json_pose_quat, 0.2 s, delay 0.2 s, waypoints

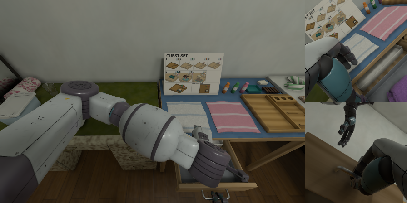R 290 -296 673, 97 1 -23, 23 -1 97, 0, tips 21 51 152, 29 64 154, 6 62 153. L 444 -198 869, 10 -3 -99, -95 29 -11, 84, tips 21 -6 153, 30 -110 155, 5 -110 154. Base. Head 0 46. Camera 215 -1 1398, 70 0 -72, 0 -100 0
{"right": {"position": [0.290, -0.296, 0.673], "rotation": [0.433, 0.554, 0.556, 0.444], "gripper": 0.000, "thumb": [0.021, 0.051, 0.152], "index": [0.029, 0.064, 0.154], "middle": [0.006, 0.062, 0.153]}, "left": {"position": [0.444, -0.198, 0.869], "rotation": [0.030, -0.596, 0.801, -0.043], "gripper": 0.084, "thumb": [0.021, -0.006, 0.153], "index": [0.030, -0.110, 0.155], "middle": [0.005, -0.110, 0.154]}, "base": [0.000, 0.000, 0.000], "head": [-0.002, 0.800]}

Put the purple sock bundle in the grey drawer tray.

{"right": {"rotation": [0.433, 0.555, 0.557, 0.441], "thumb": [0.023, 0.066, 0.147], "index": [0.029, 0.053, 0.150], "middle": [0.007, 0.059, 0.152]}, "left": {"position": [0.523, -0.103, 0.893], "rotation": [0.036, -0.545, 0.835, -0.061], "thumb": [0.021, -0.005, 0.153], "index": [0.030, -0.111, 0.155], "middle": [0.005, -0.109, 0.154]}}
